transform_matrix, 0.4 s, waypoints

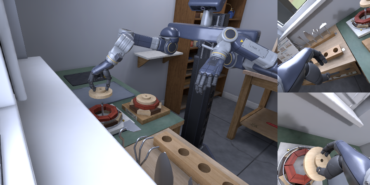R 648 -204 186, 0 0 -100, 74 -67 0, 42, tips 16 19 124, 24 75 125, 6 75 125, -10 43 56, -22 42 51. L 413 192 235, 0 0 -100, -100 0 0, 30, tips 15 -24 124, 24 -69 125, 7 -70 125, -10 -40 66, -22 -39 59. Base. Camera 1125 443 533, -69 -59 -42, -66 75 4
right matrix: 0.668 0.744 -0.002 0.648 0.744 -0.668 0.000 -0.204 -0.002 -0.002 -1.000 0.186; gripper: 0.042; thumb: 0.016 0.019 0.124; index: 0.024 0.075 0.125; middle: 0.006 0.075 0.125; ring: -0.010 0.043 0.056; little: -0.022 0.042 0.051
left matrix: -0.003 -1.000 -0.001 0.413 -1.000 0.003 -0.001 0.192 0.001 0.001 -1.000 0.235; gripper: 0.030; thumb: 0.015 -0.024 0.124; index: 0.024 -0.069 0.125; middle: 0.007 -0.070 0.125; ring: -0.010 -0.040 0.066; little: -0.022 -0.039 0.059
base: 0.000 0.000 0.000

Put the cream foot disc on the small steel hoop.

right matrix: 0.668 0.744 0.002 0.662 0.744 -0.668 0.000 -0.174 0.001 0.001 -1.000 0.167; gripper: 0.027; thumb: 0.020 0.055 0.112; index: 0.022 0.055 0.120; middle: 0.006 0.057 0.119; little: -0.021 0.042 0.051
left matrix: -0.003 -1.000 -0.001 0.413 -1.000 0.003 0.000 0.192 0.000 0.001 -1.000 0.234; thumb: 0.015 -0.025 0.124; index: 0.024 -0.070 0.125; little: -0.021 -0.039 0.059
